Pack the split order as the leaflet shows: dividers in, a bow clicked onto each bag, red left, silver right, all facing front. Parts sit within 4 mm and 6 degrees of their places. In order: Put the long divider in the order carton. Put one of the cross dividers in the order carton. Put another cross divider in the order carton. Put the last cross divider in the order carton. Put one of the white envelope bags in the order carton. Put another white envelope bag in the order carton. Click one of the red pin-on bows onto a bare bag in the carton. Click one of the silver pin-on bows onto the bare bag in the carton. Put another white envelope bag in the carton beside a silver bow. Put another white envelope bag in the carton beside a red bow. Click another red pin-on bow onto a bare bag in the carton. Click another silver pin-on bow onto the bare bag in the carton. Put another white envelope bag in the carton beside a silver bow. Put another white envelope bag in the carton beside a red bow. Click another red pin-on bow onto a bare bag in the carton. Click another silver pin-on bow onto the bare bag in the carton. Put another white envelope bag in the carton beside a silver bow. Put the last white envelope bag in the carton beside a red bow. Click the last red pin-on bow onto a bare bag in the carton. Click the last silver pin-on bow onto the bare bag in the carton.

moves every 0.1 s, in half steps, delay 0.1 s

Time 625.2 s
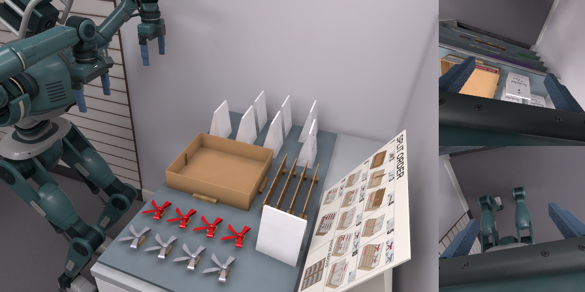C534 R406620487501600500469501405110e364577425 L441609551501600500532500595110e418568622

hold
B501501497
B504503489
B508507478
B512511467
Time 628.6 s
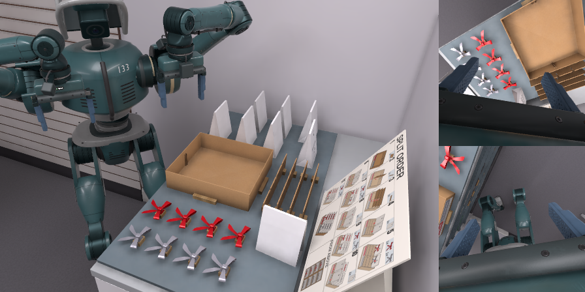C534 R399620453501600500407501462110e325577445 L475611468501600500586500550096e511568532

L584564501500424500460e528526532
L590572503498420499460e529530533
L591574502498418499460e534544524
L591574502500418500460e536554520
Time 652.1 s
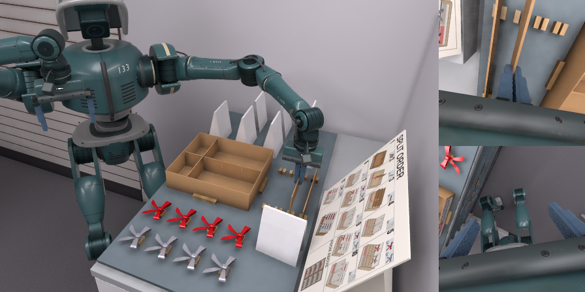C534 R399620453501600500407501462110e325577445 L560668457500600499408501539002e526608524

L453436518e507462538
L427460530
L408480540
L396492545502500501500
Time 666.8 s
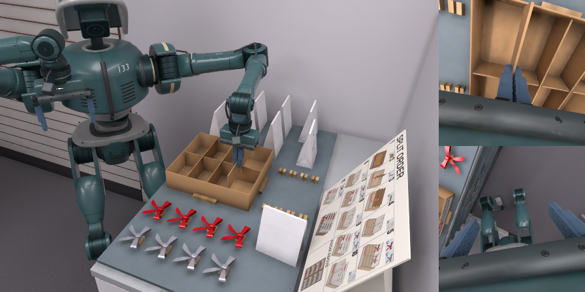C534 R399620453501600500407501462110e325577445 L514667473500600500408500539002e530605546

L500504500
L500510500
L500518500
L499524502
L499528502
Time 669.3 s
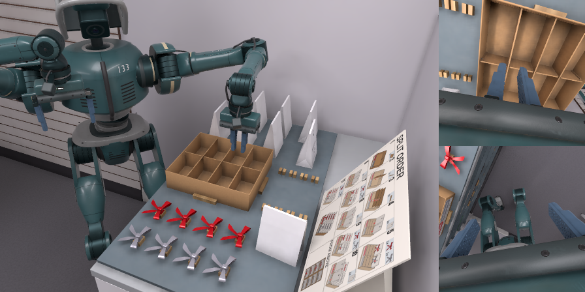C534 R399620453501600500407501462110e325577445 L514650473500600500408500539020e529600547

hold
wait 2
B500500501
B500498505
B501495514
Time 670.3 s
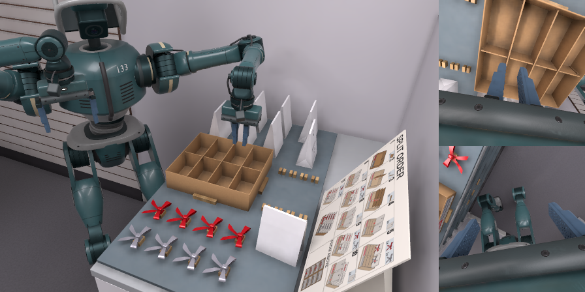C534 R402620451501600500410501456110e329577438 L516649479500600500406500533020e526600553

B508479562
B509477569
B510475574
B511474578
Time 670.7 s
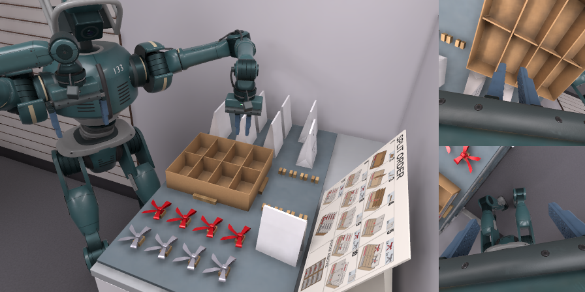C534 R412620447501600500419501441110e342577421 L518649494500600500401500516020e515600569

B511473581
B511472582
B511472582
B511473581
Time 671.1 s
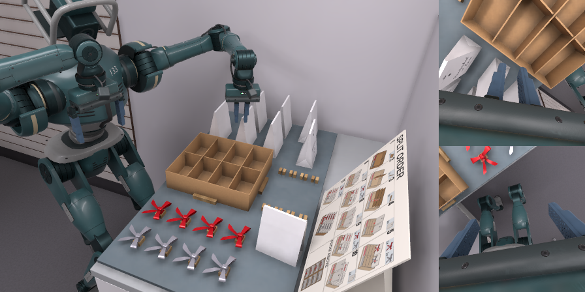C534 R425620444501600500435500424110e363577403 L517649515500600500400500492020e497600588

B511474578
B510476573
B509477568
B508480561
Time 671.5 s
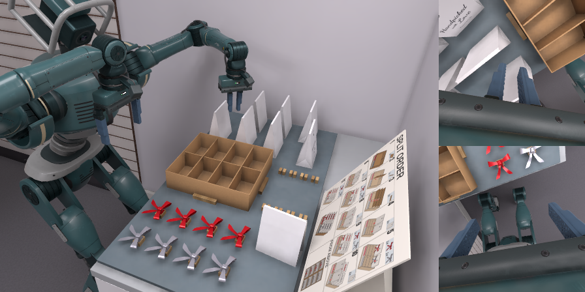C534 R439620445500600500457501410110e392577388 L511649537500600500405500467020e470600603

B507482553
B506485544
B504488534
B503492524
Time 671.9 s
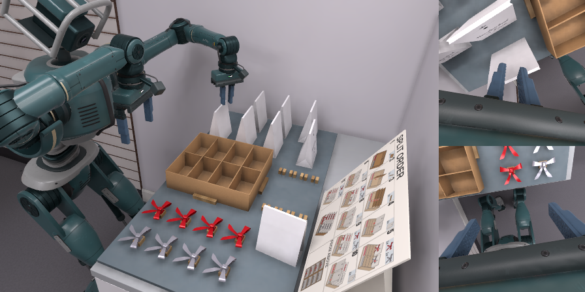C534 R447620447500600500470501405110e405577385 L505649548500600500411500455020e459600607

B501496513
hold
hold
hold
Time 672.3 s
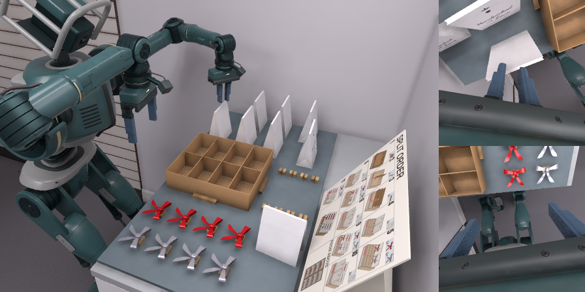C534 R449620448500600500474501403110e411577384 L503649551500600500413500451020e453600608

hold
L500492500500506500500
L500484500500514500510
L499480504498530499500
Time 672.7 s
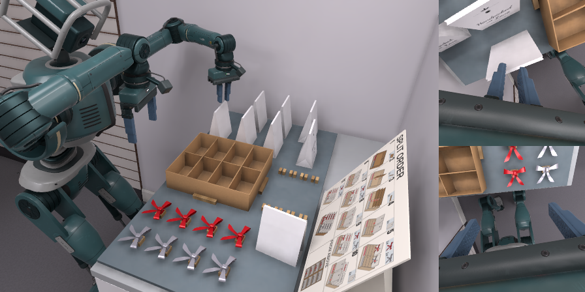C534 R449620448501600500474501403110e411577384 L503649551500600500412500452020e454600608

L496484507498548499500
L492490509500568500500
L488498511500580500500
L487508510500578500500
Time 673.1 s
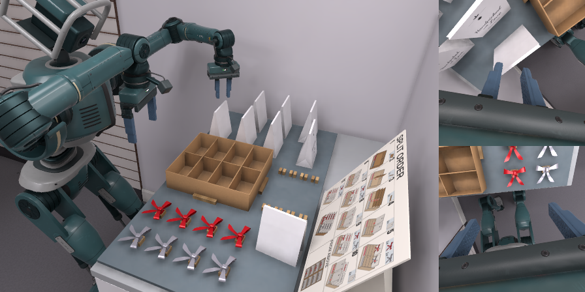C534 R449620448501600500474501403110e411577384 L502645552501600500401501483030e453600609

L489514509500568500500e489506509
L492518506500550500500
L495518503500532500500
L497514503
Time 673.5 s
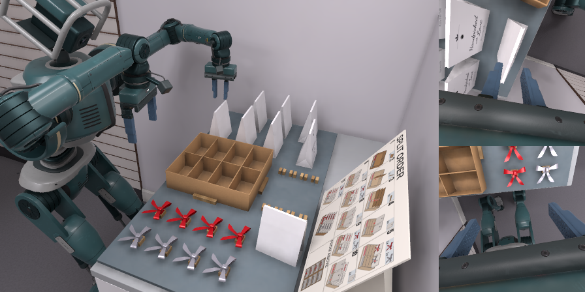C534 R449620448500600501474501403110e411577384 L500648554501600500405501532030e450602611

hold
L500500500500500500500
hold
L501502498
L504516493500502500500
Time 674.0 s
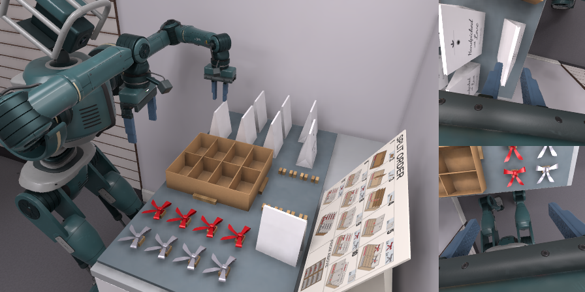C534 R449620448501600500474501403110e411577384 L500650554501600500407501538030e450603611

L506532490
L505534491500502500500
L503528497
L498526499
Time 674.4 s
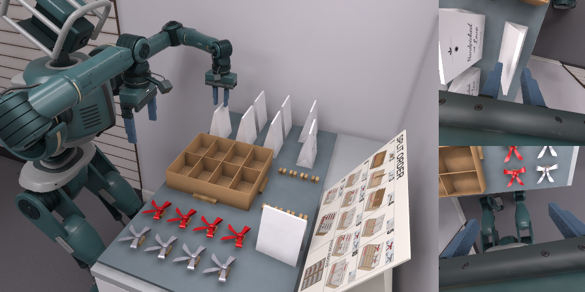C534 R449620448501600500474501403110e411577384 L501655553501600500408501539030e452604611

L497526500
L500516500
hold
hold
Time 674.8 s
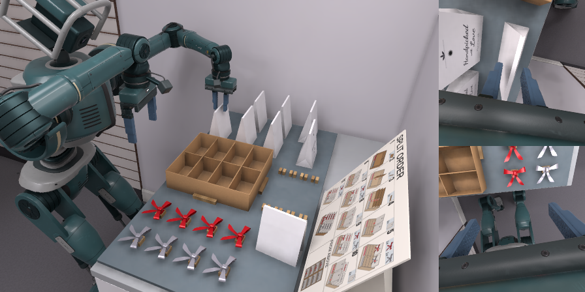C534 R449620448501600500474501403110e411577384 L500659553501600500408501539030e452605611

L500500500500500500477
hold
hold
hold
hold
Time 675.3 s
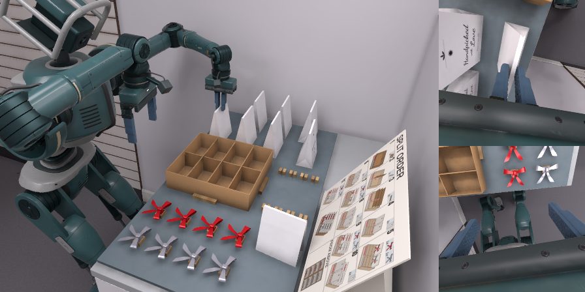C534 R449620448501600500474501403110e411577384 L500659553501600500408501539011e452605611

hold
L500500500500500500496
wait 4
L500492500
L500480500
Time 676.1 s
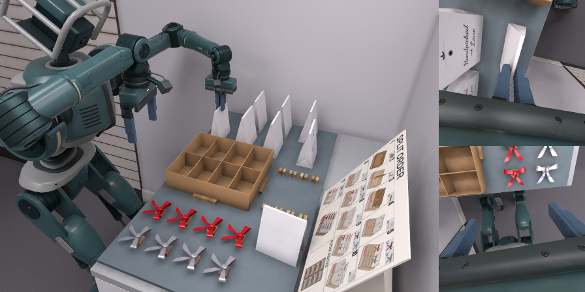C534 R449620448501600500474501403110e411577384 L500659553501600500408501539008e452605611

L500456500
L500432500
L500406500e501470493
L500390500e505460485
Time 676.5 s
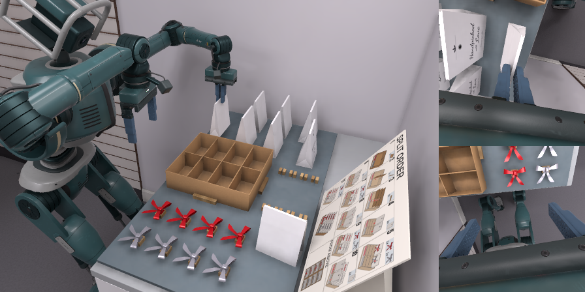C534 R449620448501600500474501403110e411577384 L500649553501600500408501539008e451603611

L501382498e506454481
L504386493
L514406475
L526430454
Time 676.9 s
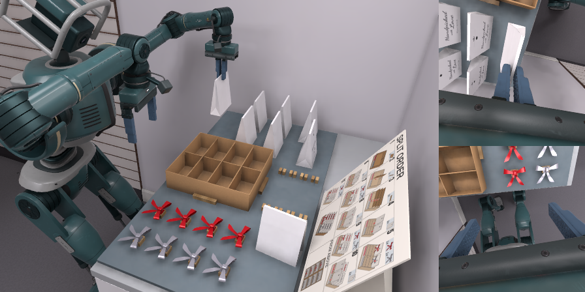C534 R449620448501600500474501403110e411577384 L501625552501600500408501539008e453594607

L540460429
L551482410
L557496396e551468404
L560500393
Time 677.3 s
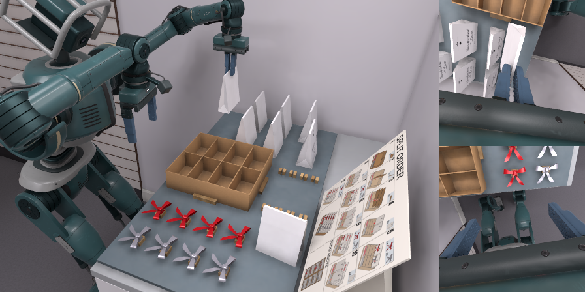C534 R449620448501600500474500403110e411577384 L511617533500600500408500539008e464585588

L560500393
L561500392
L561502392
L559504395
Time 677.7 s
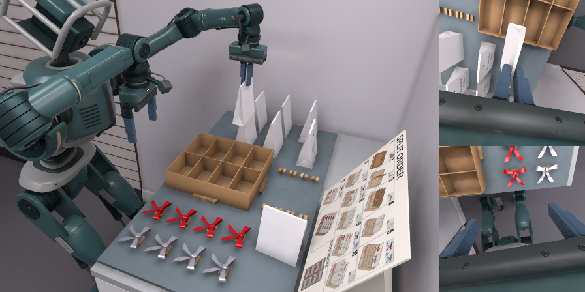C534 R449620448501600500474500403110e411577384 L522617513500600500408500539007e471583569

L550514411
L540528429
L528546455
L517560477
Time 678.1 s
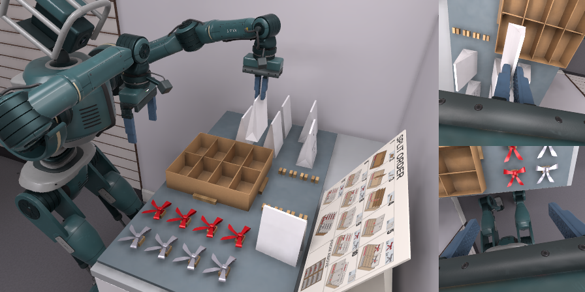C534 R449620448501600500474501403110e411577384 L531621495500600500408500539007e475586543

L508566494
L503566500
L500558500
L499544502
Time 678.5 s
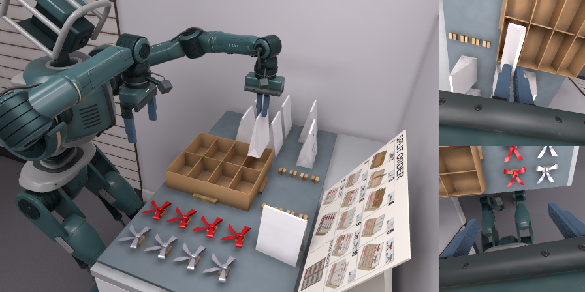C534 R449620448501600500474501403110e411577384 L532636493501600500408501539007e478593544

L500524500
hold
L500500500
hold
hold
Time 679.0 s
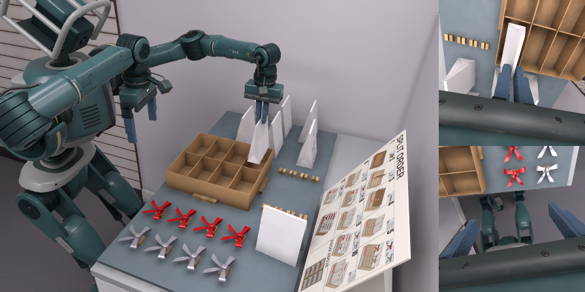C534 R449620448501600501474501403110e411577384 L532639493501600500408501539007e478594545

L500506500
L500514500500502500500
L500522500
L500530500
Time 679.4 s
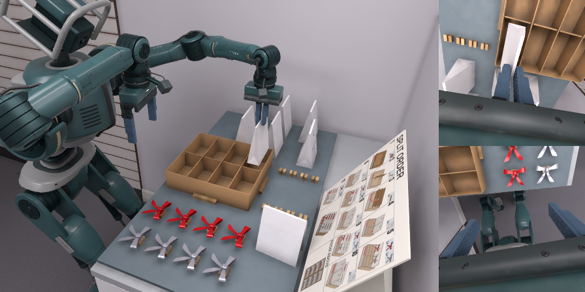C534 R449620448501600500474501403110e411577384 L533641493501600500408501540007e478595546

L500546500
L500560500e506518508
L499562502
L497550500
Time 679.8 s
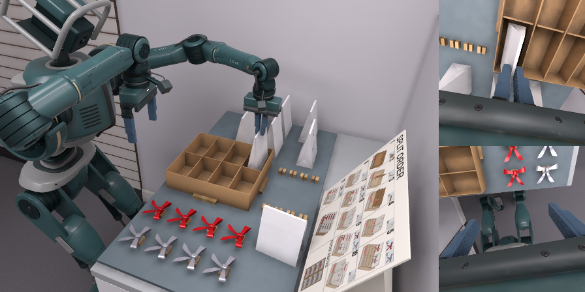C534 R449620448501600500474501403110e411577384 L533652493501600500408501540007e480598547

L497534500
L500520500500500500519
L500508500
L500504500
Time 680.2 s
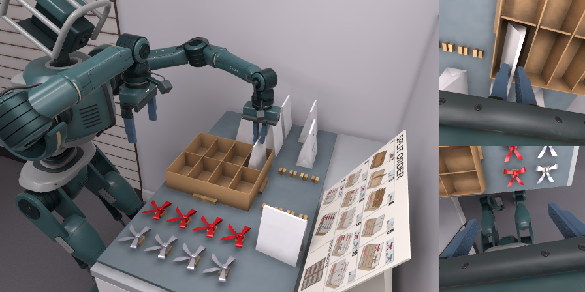C534 R449620448501600500474501403110e411577384 L532658493501600500408501540017e480601549

hold
hold
hold
R506494500500504500500 L500490500
R514490499501512498460 L500478500
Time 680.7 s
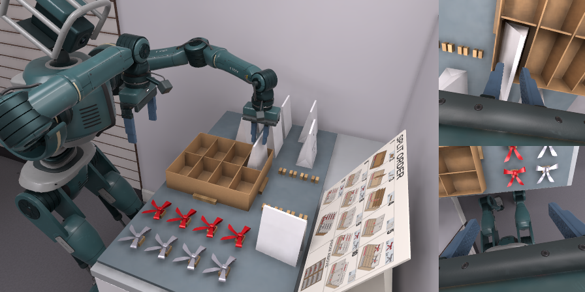C534 R450620448501600501473501404110e411577384 L532658493501600500408501540026e480601549

R529490494501530496460 L498458499
R543496487501546493460 L496442502502498501500
R559508480501564493460e503492508 L485440514
R572520472501578490460e507492511 L471454528
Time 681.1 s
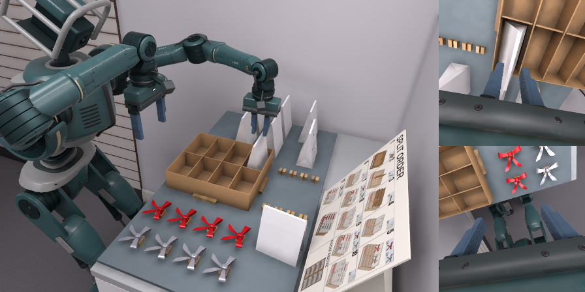C534 R458619445505600501444503417079e411576385 L531647494500600500408500539026e479596549

R577524469501584490460e511494512 L455484543
R577526469501586490460 L443510551499500502500
R577528469502586489500 L443524551
R578528467503586487500 L455524543
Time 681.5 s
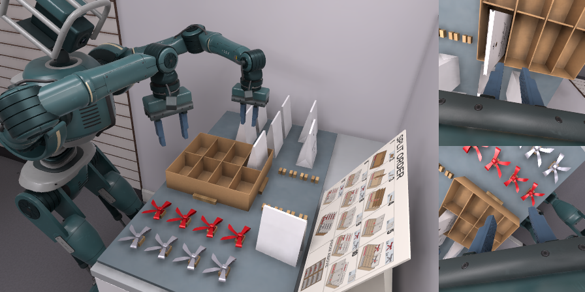C534 R473624439510599497410508458048e413575387 L522647503500600500408500539026e478594562

R577528466506586487500e521500518 L474516525
R578528467507586485500
R578526467509586484500
R578526467509584484500
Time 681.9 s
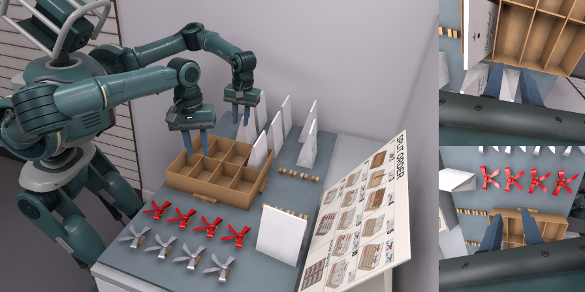C534 R491630431517598493405518527030e420576392 L517649507500600500408500539026e476595571

R577528469512584484500
R577528469512584484500e533508529
R578528467513586482500
R577526469514584480500
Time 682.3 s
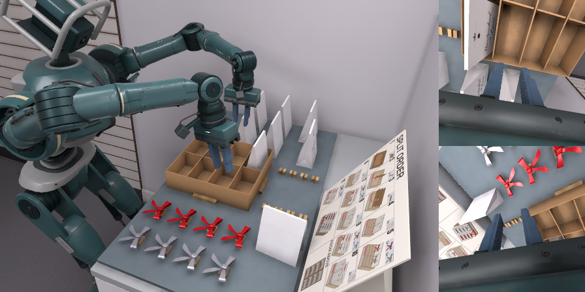C534 R505635425522597490435522573030e425578396 L517649507500600500408500539026e476595571

R577528469517584480500
R578526467518582479500
R578528467518582479500
R577528469518580479500
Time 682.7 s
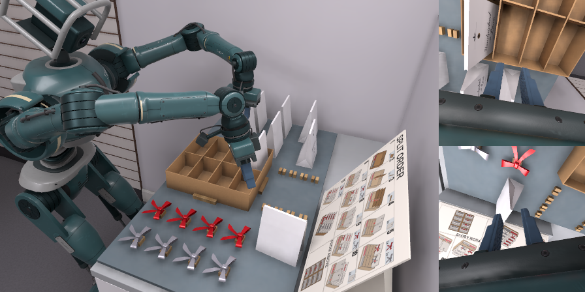C534 R523641417529595486500514599030e435585404 L517649507500600500408500539026e476595571

R569530472517574480500
R559532477514562483500
R541532485510544488500
R526528491507528492500
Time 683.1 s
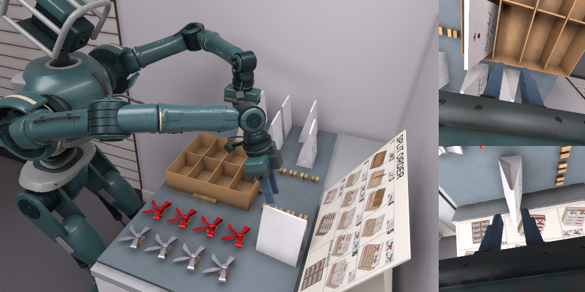C534 R535647412532593483542502591030e442592410 L517649507500600500408500539026e476595571

R512516495
hold
hold
hold
R502520501501502498500
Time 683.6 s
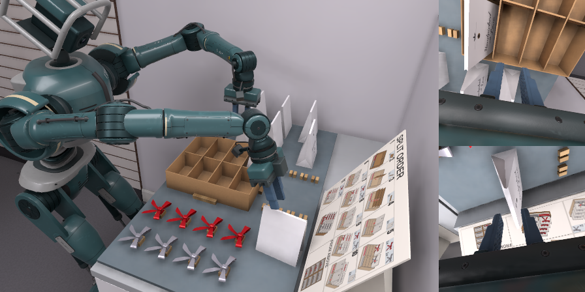C534 R537649411533593482549500587030e444596413 L517649507500600500408500539026e476595571

R503536503
R502540501
R502528501
R500526500
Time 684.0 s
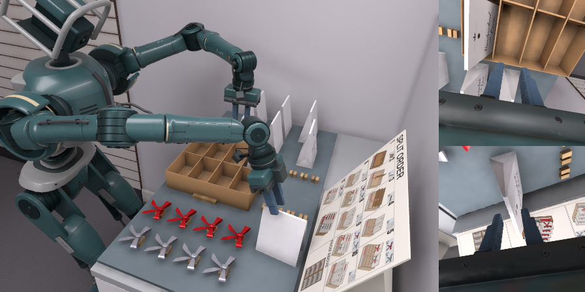C534 R538655411533593482550499587030e445598413 L517649507500600500408500539026e476595571

R500524500
R500516500
hold
hold
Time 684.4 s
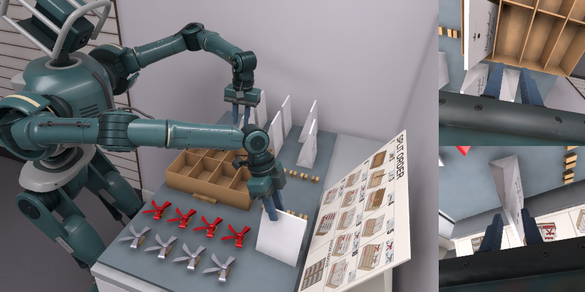C534 R538660411533593482550499587030e445600412 L517649507500600500408500539026e476595571

R499500502500500500478
hold
R500500500
hold
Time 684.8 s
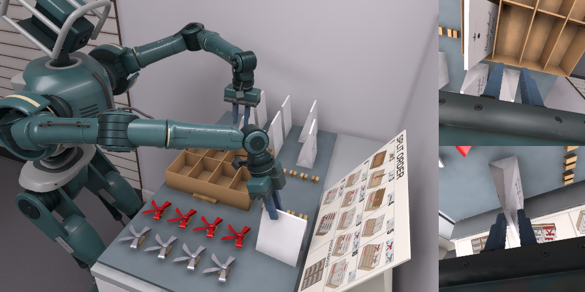C534 R537660412533593482550499587015e445600412 L517649507500600500408500539026e476595571

hold
hold
hold
R500492500500500500490
R502482501500498500500
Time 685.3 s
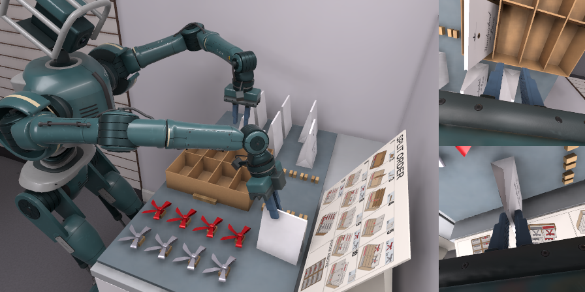C534 R538660412533593482550499587011e445600412 L517649507500600500408500539026e476595571

R498464509500490500500
R494454519500480503504
R488446535500464506500
R481446550499450507504
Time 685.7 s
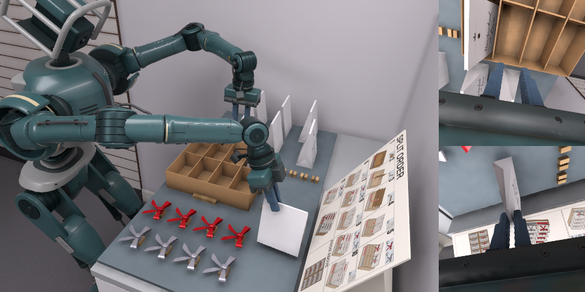C534 R537653413534593485543499590009e444597412 L517649507500600500408500539026e476595571

R476448561501438508500
R473452569502430510500
R471456570502428510500
R471456570502428507500
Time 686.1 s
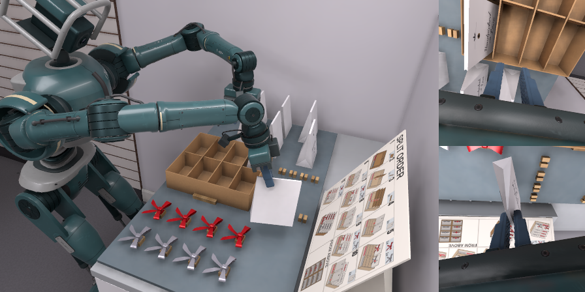C534 R532643426532595499502501600009e442592410 L517649507500600500408500539026e476595571

R471456570503428503500
R471456570504428498500
R471456570507430495500
R473456569508430494500
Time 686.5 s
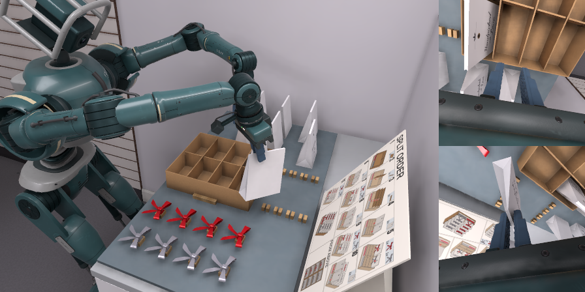C534 R526634441526595516451499587009e441590410 L517649507500600500408500539026e476595571

R471460567507432492500
R474470562507438492500
R480492548507450495500
R485518532505466497500
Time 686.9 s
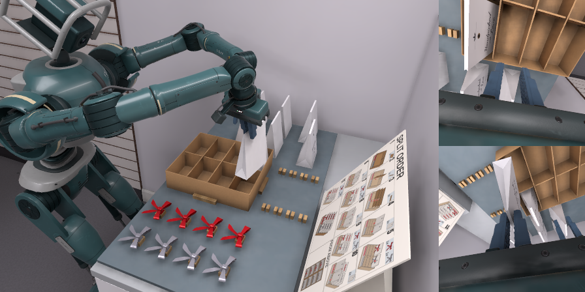C534 R520625455519593531416499554009e441589411 L517649507500600500408500539026e476595571

R493546518501482498500
R498558506501492498500
R500558500
R498544499
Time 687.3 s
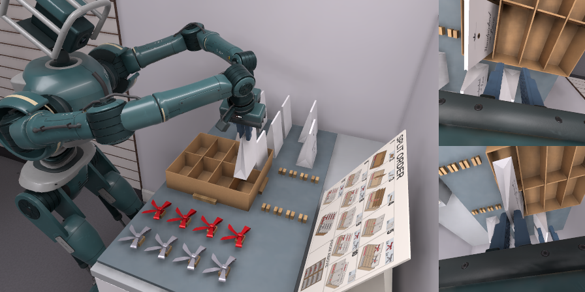C534 R518635459515592536408500538009e442595409 L517649507500600500408500539026e476595571

R499524502
hold
R500500500
hold
